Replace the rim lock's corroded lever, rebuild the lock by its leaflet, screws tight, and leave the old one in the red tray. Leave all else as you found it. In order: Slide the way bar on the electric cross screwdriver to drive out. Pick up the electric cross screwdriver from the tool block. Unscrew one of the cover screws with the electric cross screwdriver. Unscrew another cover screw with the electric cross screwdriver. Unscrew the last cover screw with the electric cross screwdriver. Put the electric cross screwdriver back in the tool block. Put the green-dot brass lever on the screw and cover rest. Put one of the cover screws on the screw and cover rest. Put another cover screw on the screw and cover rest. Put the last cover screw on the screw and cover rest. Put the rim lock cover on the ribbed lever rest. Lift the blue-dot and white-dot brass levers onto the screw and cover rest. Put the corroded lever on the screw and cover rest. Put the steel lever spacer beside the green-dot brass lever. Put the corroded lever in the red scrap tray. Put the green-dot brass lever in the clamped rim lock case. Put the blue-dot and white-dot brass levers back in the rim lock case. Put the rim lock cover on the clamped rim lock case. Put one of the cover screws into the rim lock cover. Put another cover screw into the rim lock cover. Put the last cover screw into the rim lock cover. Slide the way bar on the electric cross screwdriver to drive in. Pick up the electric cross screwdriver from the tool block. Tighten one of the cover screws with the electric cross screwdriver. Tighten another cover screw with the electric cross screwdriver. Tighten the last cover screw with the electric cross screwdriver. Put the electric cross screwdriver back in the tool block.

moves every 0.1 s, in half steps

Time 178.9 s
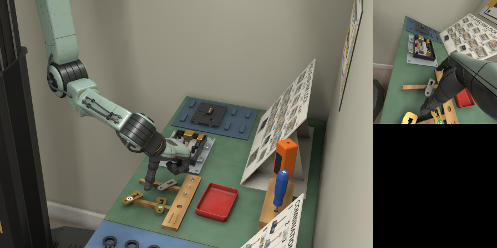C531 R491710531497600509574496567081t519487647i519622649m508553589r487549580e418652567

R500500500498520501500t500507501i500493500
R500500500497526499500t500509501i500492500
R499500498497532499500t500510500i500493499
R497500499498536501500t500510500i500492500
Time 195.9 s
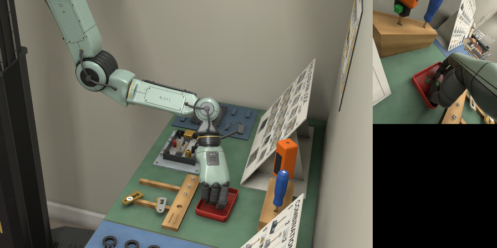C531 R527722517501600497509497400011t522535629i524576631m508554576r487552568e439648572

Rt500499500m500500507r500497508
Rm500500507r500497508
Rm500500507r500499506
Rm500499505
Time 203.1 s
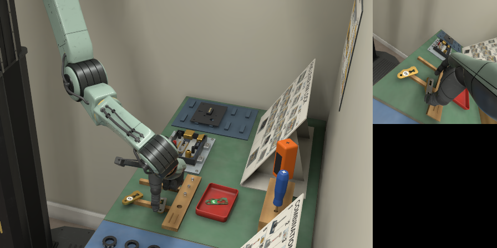C531 R488710509495600503526498596045t520512649i520600650m508553590r487549580e436642543

R500512500498480501500
R500512500498482501500
R500510500500484500500
R500508500501486502500
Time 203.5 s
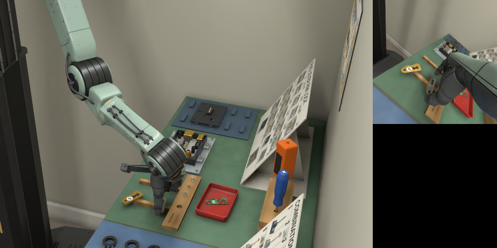C531 R488712509494600502512499599045t520512649i520600650m508553590r487549580e439640542

R500504500501492502500
R500500500500496500500
hold
hold
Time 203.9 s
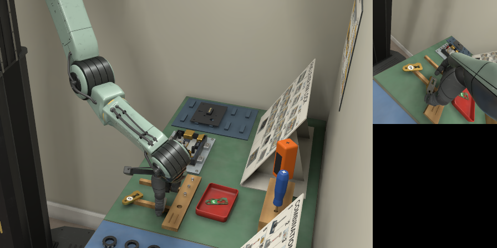C531 R488713509494600502506498600045t520512649i520600650m508553590r487549580e441639541

hold
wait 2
R503510501500502500500
R503518501499504498500
R500518500
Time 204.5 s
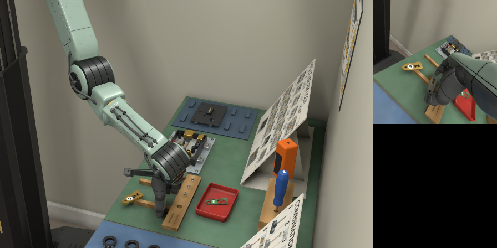C531 R488715509494600502507498600045t520512649i520600650m508553590r487549580e441639541

R498514501500502500500
R500506500
hold
hold
Rt500504500i500496500
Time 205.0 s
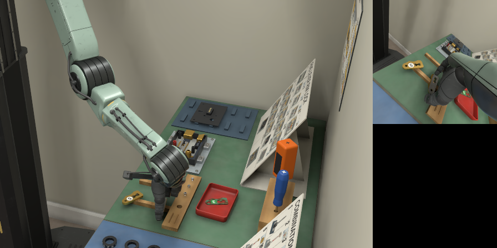C531 R488717509494600502508498600045t520512649i520600650m508553590r487549580e441639540

Rt500505500i500494500
Rt500505500
Rt500504500i500495500
Rt500502500i500497500m500500499r500500499
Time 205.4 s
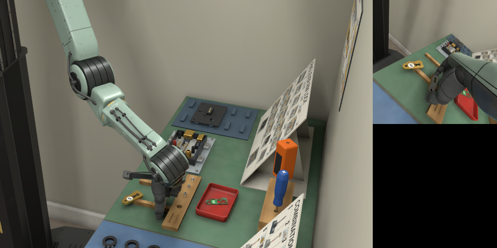C531 R488717509494600502508498600039t520516649i519596650m508553590r487549580e441639540

Rt500504500i500495500m500500496r500500496
hold
Rt500506500m500500496r500500496
Ri501495500m500500496r500500497
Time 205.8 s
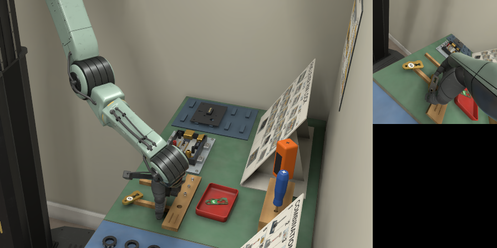C531 R488717509494600502508498600039t519516649i519595650m508553586r487549576e441639540

Rm500500496r500500497
Rm500500496r500501497
Rt500503500i500497500m500500499r500500499
Rt501500500i499500500m500500502r500500502
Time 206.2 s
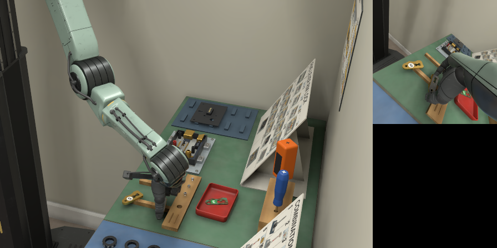C531 R488717509494600502508498600039t519516649i520595650m508553581r487549572e441639540

Rt500499500i500501500m500500503
hold
Rt500499500i500501500
Rt500498500i500501500
Rt500496500i500503500
Rt500497500i500504500m500500501r500500501
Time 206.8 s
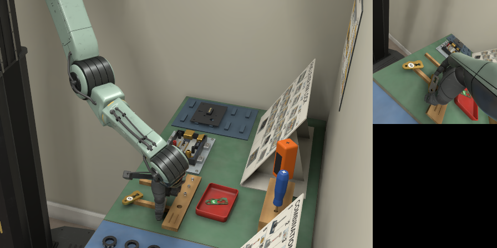C531 R488717509494600502508498600044t520512649i519599650m508553584r487549575e441639540

Rt500499500i500503500m500500503r500499503
Rm500500504r500499504
Rm500500504
Rr500500502
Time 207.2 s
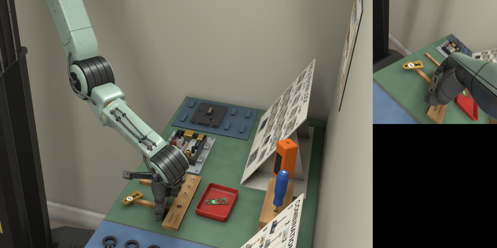C531 R488717509494600502508498600046t520512649i519601650m508553589r487548579e441639540

hold
Rm500500501
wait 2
R501500502500498500500
R501500502500496500500
hold
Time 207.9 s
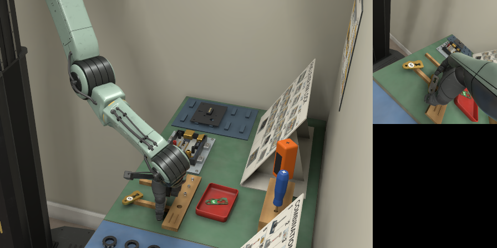C531 R488717509494600502507498600046t520512649i519601650m508553590r487548579e441639540

R500500500500498500500
R500500500500496500500
hold
hold
Rt500501500i500498500
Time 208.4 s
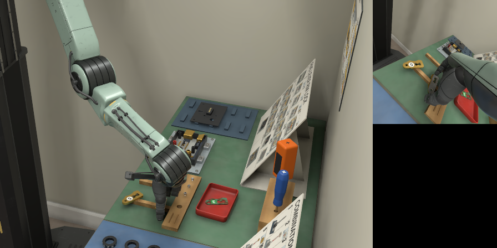C531 R488717509494600502505498600046t520512649i519601650m508553590r487548579e442638540

Rt500504500i500495500
hold
Rt500504500i500495500
Rt500504500i500495500
Rt500501500i500498500
Rt500504499i501496499m500500497r500501498
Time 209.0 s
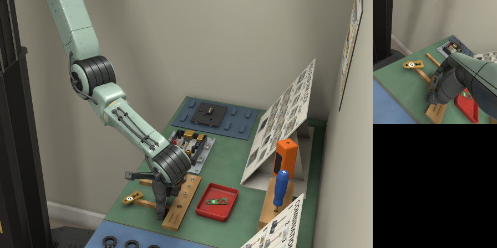C531 R488717509494600502505498600040t520515649i519595650m508553590r487548579e441638540

Rm500499496r500500496
Rt500506500i500495500m500500496
Rt500506500i500495500m500500496r500500497
Rm500500496r500500497
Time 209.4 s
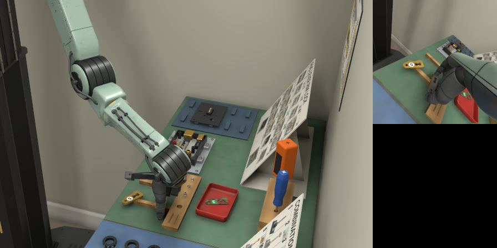C531 R488717509494600502505498600039t519516649i519595650m508553585r487548575e441638540

Rm500500496r500501497
hold
R500498500
R501490502r500501499
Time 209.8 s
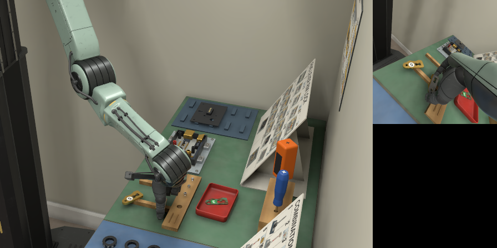C531 R488717509494600502505498600039t519516649i519595650m508553581r487549572e441638540

R500484504500504500500
R502486512500510500500
R504488520500516500500
R505488527500518500500
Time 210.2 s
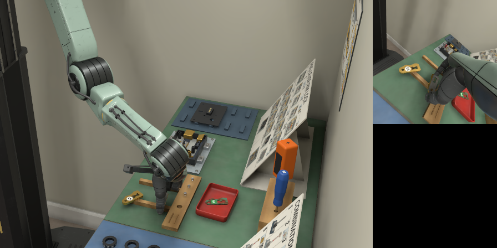C531 R489714512494600502512499599039t519516649i519595650m508553581r487550571e439641543

R505488527500518500500
R504488529500518500500
R507488535502518499500
R508490545502514499500
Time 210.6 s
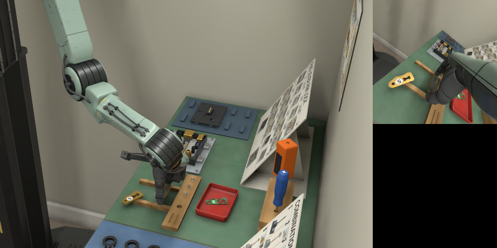C531 R490712518495600502524499597039t519516649i519595650m508553581r487550571e434645550

R510490558500510500500
R515490571500508500500
R517488579
R515488585502502499500
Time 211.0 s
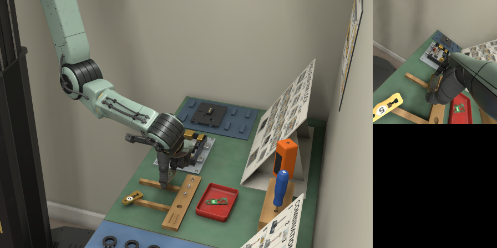C531 R493709534495600502531499595039t519516649i519595650m508553581r487550571e429649560

R515490585502502499500
R516492582
R516494582
R515496585502498499500
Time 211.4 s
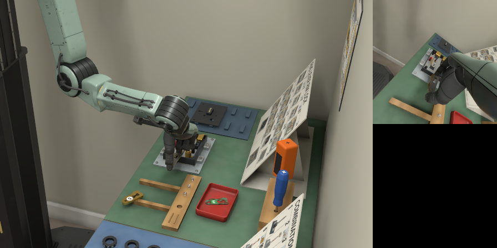C531 R496707550495600502532499595039t519516649i519595650m508553581r487550571e424652569

R515498585502496499500
R517500584502494499500
R515502580502494499500t502505500
R513506568
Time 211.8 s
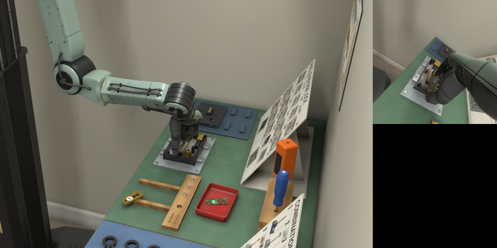C531 R500707571494600502528500596039t520516649i519595650m508553581r487550571e422653574

R512510553
R507514539
R506514529
R504508516502500499500t499505500
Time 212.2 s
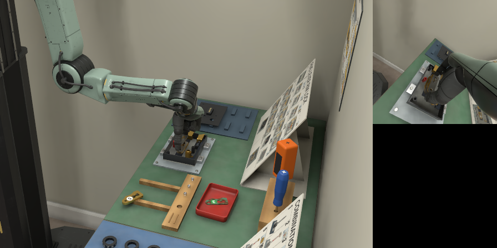C531 R502709580495600502528499596039t521516649i519595650m508553581r487550571e421653577

hold
hold
hold
R500502500t500509499i501491499m500500499r500500499
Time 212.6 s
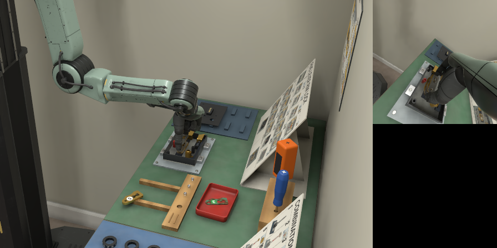C531 R502710581495600503528499596039t520516649i519595650m508553581r487550571e421653577

R502506499502498499500t500512499i501488499m500501497r500501498
R502506499r500501497
R500504500t501512499i502488499m500501497
R500502500
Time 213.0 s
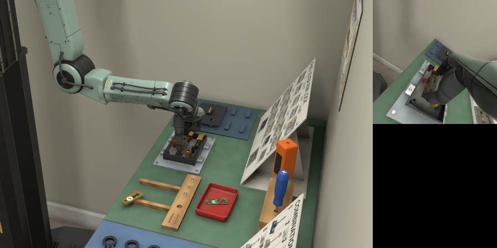C531 R503711581495600504527498596038t520516649i519594650m508554578r487551569e421653576

hold
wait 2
R500500500
R500500500499500498500
hold
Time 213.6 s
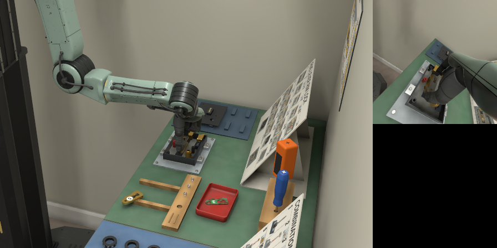C531 R503711581495600504527498596039t520516649i520594650m508554576r487551568e421653577

R498500501
hold
R500500500499500498500
hold
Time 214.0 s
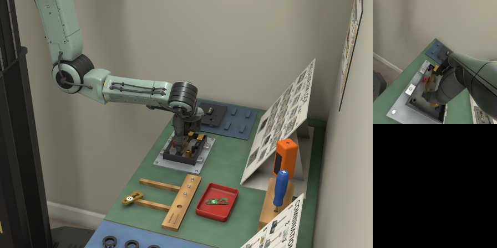C531 R502711581496600503527498596039t520516649i520594650m508554576r487551568e420653577

hold
hold
R500500500499500498500
hold
R501502502
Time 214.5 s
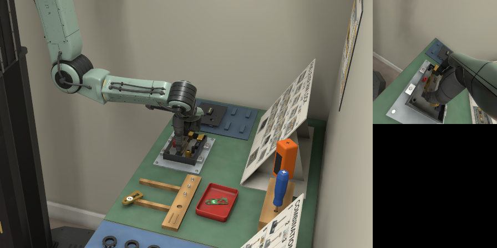C531 R502711581497600502527498596039t520516649i520594650m508554576r487551568e420653577

R501504502
R500506500
R500506500
R500508500
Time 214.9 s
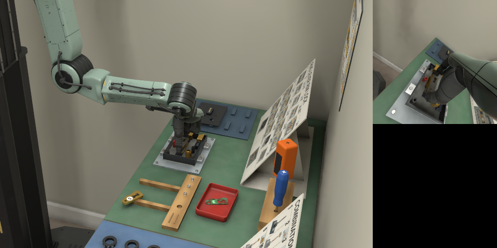C531 R503712581497600502527498596039t520516649i520594650m508554576r487551568e420653577

R500510500
R500512500
R500512500
R500508500
